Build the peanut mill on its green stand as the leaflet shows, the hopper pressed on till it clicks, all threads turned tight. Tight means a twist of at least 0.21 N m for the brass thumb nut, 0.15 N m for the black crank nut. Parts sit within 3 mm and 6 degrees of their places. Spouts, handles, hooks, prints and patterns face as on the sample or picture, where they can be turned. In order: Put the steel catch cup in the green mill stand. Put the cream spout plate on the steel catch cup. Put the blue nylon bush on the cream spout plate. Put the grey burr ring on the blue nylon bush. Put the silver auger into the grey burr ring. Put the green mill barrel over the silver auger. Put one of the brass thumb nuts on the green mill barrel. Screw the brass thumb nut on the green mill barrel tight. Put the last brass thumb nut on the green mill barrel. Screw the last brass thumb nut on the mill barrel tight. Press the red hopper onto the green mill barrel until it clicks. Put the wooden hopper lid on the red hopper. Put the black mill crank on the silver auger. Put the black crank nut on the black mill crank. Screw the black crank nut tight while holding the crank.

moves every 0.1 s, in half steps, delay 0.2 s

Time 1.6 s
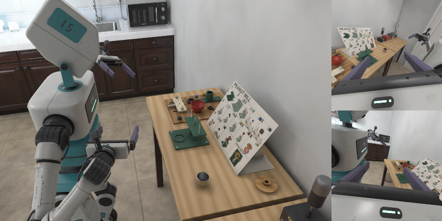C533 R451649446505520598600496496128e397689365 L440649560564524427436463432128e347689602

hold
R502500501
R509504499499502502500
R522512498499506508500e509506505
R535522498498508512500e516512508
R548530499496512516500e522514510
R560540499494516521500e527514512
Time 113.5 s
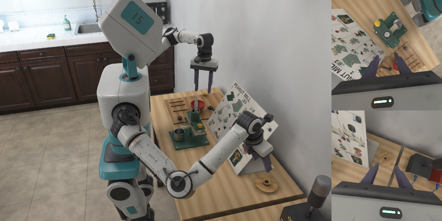C533 R590688436538591519543501410061e508668394 L543669549501600500405501531056e504616612

L517546597502444501500
L517546596500442500500
L517548596500442500500e463524539
L517548597502444501500
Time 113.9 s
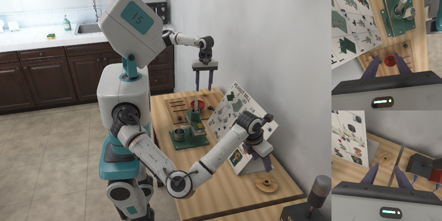C533 R590689436538591519543501410061e508668394 L547681572500600500401500483056e493625627

L516546597503444499500
L517546596501442498500
L517546596500442500500
L517548596500444500500
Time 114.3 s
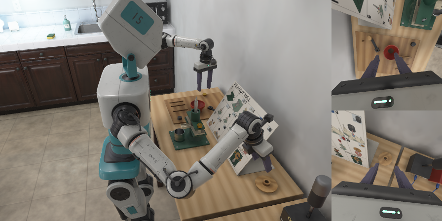C533 R590689436538591519543501410061e508668394 L550690591500600500415500448056e488629632

L517548596503444499500
L515548595503442499500e487516510
L516548593501436498500e493510506
L516548588500434500500
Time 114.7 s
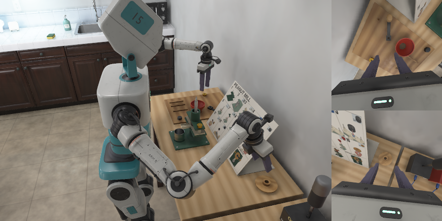C533 R590689436538591519543500410061e508668394 L554700612500600500445500416056e483635636

L514548577500450500500
L512546561503472499500
L507536535503490499500
L503526514
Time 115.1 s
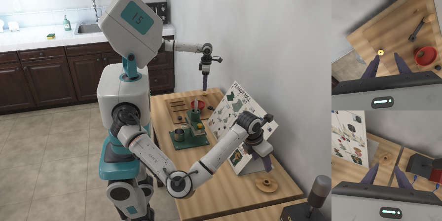C533 R590689436538591519543500410061e508668394 L557711631499600499487499401056e483638637

L502514505
hold
hold
hold
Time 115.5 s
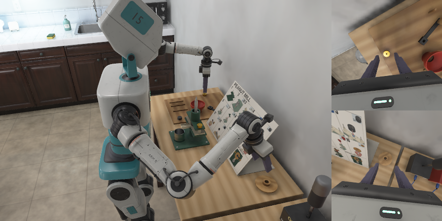C533 R590689436538591518543500410061e508668394 L558717636500600500492500400056e484640637

hold
L501512498
L503526499
L503536499
L502536501500500500460
